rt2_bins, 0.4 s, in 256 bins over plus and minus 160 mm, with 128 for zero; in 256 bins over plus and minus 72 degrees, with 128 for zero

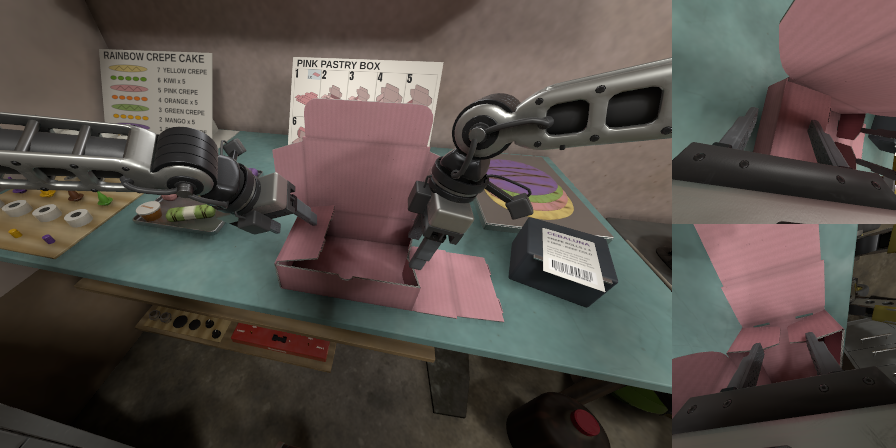R 438 -63 78, 1 17 -98, -100 1 -1, 59. L 452 158 83, 49 -35 -80, 0 -92 40, 70. Base. Camera 121 16 389, 74 14 -66, 18 -98 0

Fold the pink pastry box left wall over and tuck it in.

0 128 130 128 128 128 128 117 128 128 128 128 128 128 93 128 128 128
